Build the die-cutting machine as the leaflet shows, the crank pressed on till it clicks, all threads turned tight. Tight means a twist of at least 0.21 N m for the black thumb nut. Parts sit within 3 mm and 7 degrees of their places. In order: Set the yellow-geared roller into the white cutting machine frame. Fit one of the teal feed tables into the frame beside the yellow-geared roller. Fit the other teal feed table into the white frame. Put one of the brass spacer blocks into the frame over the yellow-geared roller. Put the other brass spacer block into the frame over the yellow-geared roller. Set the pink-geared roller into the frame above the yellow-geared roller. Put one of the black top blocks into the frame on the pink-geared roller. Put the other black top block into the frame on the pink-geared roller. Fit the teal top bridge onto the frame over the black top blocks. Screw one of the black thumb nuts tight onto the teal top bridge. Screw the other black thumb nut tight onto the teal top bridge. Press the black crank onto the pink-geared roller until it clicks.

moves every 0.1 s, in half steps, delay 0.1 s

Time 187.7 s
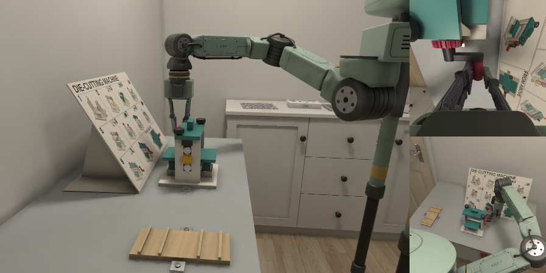C516 R481559477500600500400500507022e562500516

R506528500
R510534498
R514536499
R523536499
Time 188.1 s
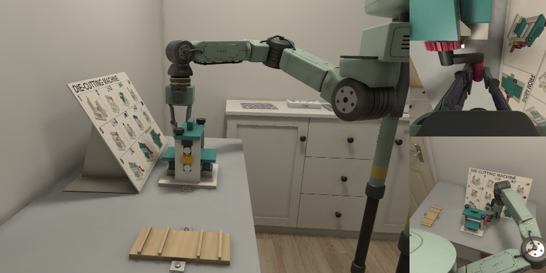C516 R482565477500600500400500508022e563502517

R525534499
R531530498
R531524498
R531516498
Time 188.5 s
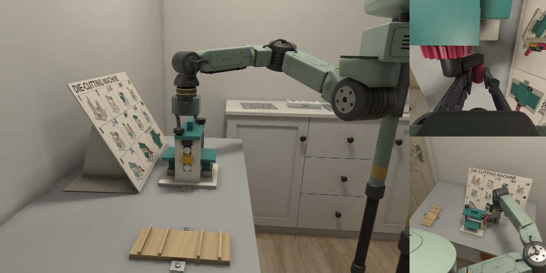C516 R488573477500600500400500508022e568505520

R527508497
R523506499
R517502499
hold
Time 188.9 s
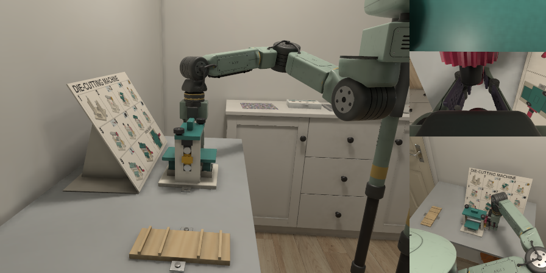C516 R493575476500600500400500508021e571505521

R503498500
R503498500
hold
hold
